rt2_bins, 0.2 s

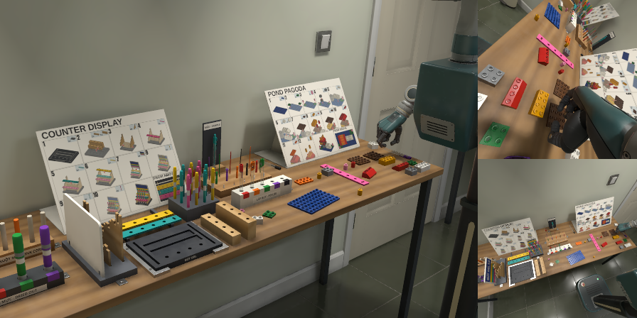R 466 -328 55, 14 -15 -98, 28 95 -11, 10, tips 17 29 107, 18 65 108, 6 43 74, -10 41 66, -21 39 59. Base. Camera -703 1439 785, 71 -60 -37, -64 -77 4

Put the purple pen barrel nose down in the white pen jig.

0 130 116 127 131 107 146 228 128 128 128 128 128 128 128 128 128 128 128 128 128 128 128 128 128 128
